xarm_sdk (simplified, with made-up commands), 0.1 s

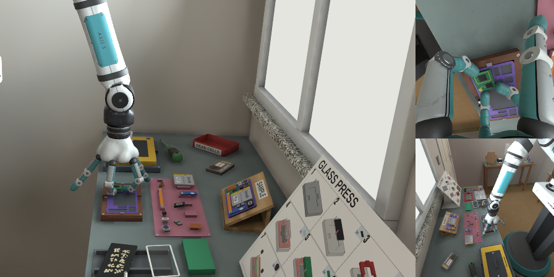R 501 80 18, 0 0 -100, 49 -87 0, 41, tips 0 -28 133, 100 -33 140, 16 21 131, -17 24 133, -103 -33 138. Camera 698 -1165 615, 2 94 -33, 100 1 9
arm.set_servo_cartesian([501.0, 79.9, 17.8, 179.8, 0.1, 29.5])
arm.set_gripper_position(219)
arm.move_thumb(0.0, -28.5, 132.7)
arm.move_index(99.6, -32.5, 140.1)
arm.move_middle(15.9, 21.3, 130.9)
arm.move_ring(-17.3, 24.5, 132.6)
arm.move_little(-102.7, -33.2, 138.0)

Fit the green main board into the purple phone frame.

arm.set_servo_cartesian([500.7, 79.6, 16.9, 179.9, 0.2, 29.6])
arm.set_gripper_position(244)
arm.move_thumb(0.0, -30.4, 132.7)
arm.move_index(103.8, -34.2, 135.7)
arm.move_middle(18.0, 24.6, 131.9)
arm.move_ring(-18.0, 25.4, 132.7)
arm.move_little(-103.5, -33.6, 138.3)
